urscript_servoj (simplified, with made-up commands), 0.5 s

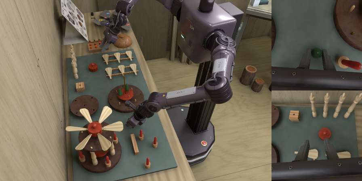R joints 105 68 -105 116 -60 -22 -48, 566 -278 196, 61 1 -79, 1 -100 0, 36. L joints 97 55 -124 94 -31 8 -101, 564 220 38, 30 -40 -87, -80 -61 0, 26. Torso joints 772. Base. Camera 810 979 1127, -24 -65 -72, -94 35 0
right: servoj([1.8390, 1.1877, -1.8281, 2.0244, -1.0429, -0.3876, -0.8323])
right: rq_move(171)
left: servoj([1.6899, 0.9572, -2.1724, 1.6463, -0.5476, 0.1453, -1.7685])
left: rq_move(194)
set_torso([0.772])
set_base([0.000, 0.000, 0.0000])

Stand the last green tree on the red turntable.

right: servoj([1.8404, 1.1868, -1.8272, 2.0234, -1.0450, -0.3860, -0.8315])
left: servoj([1.8700, 0.9245, -2.1226, 1.8334, -0.7136, 0.1278, -1.6158])
left: rq_move(196)
set_torso([0.771])
set_base([0.000, 0.000, 0.0001])
